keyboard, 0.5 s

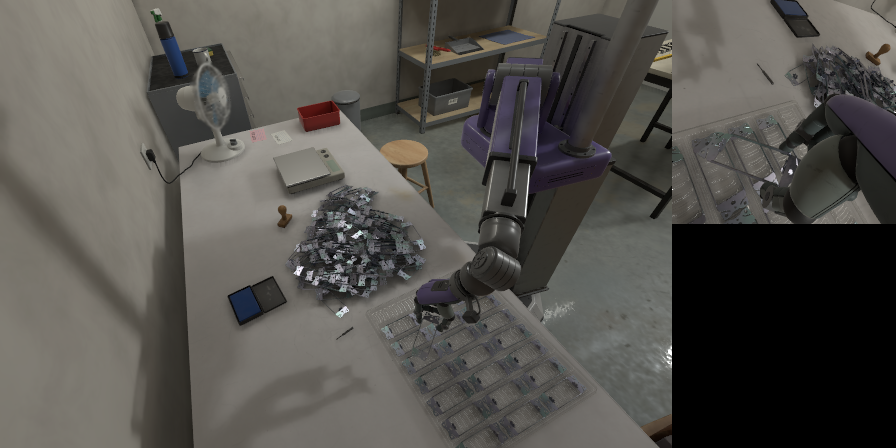R 159 726 426, 4 99 -14, -85 11 52, 14, tips 15 25 122, 15 74 123, 6 33 78, -8 30 71, -17 31 63. Base. Camera 819, -6 68 73, 100 9 0

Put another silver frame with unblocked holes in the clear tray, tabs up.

> d58 f28 w84 i1 e28 j7 x14
